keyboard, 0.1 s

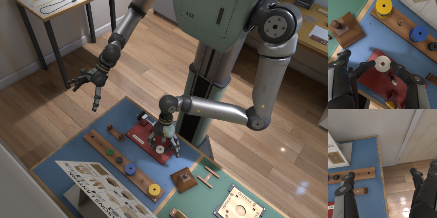R -273 855 685, -49 71 -51, -71 0 70, 126, tips 0 -76 145, 23 102 129, 0 73 147, -23 102 129. L 77 960 508, -5 94 -33, -99 0 15, 33, tips 0 27 145, 23 -78 145, 0 -24 146, -23 -80 144. Base. Camera 1847, 8 79 60, 100 -9 0

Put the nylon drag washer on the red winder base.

L> d1 f1 w2 x14 thumb 0 2 1 middle 0 -3 1
